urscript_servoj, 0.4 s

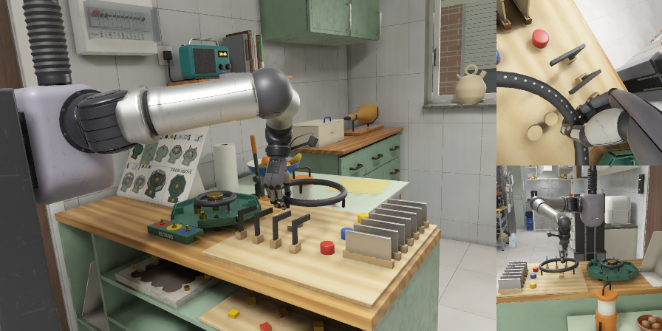R joints 102 51 64 92 -76 -83 -150, 492 -224 95, 42 6 -91, -90 -11 -42, 13, tips 19 33 105, 17 61 108, 3 56 108, -8 34 56. Torso joints 838. Base. Camera -287 -789 390, 74 65 -20, 65 -76 -8
servoj([1.7776, 0.8879, 1.1145, 1.6038, -1.3347, -1.4523, -2.6232])
rq_move(213)
set_thumb([0.019, 0.033, 0.105])
set_index([0.017, 0.061, 0.108])
set_middle([0.003, 0.056, 0.108])
set_ring([-0.008, 0.034, 0.056])
set_torso([0.838])
set_base([0.000, 0.000, 0.0000])

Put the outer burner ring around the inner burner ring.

servoj([1.8474, 0.7861, 1.1881, 1.7803, -1.3053, -1.5371, -2.5213])
rq_move(254)
set_thumb([0.017, 0.060, 0.091])
set_index([0.017, 0.044, 0.104])
set_middle([0.004, 0.044, 0.103])
set_torso([0.837])
set_base([0.000, 0.000, 0.0001])
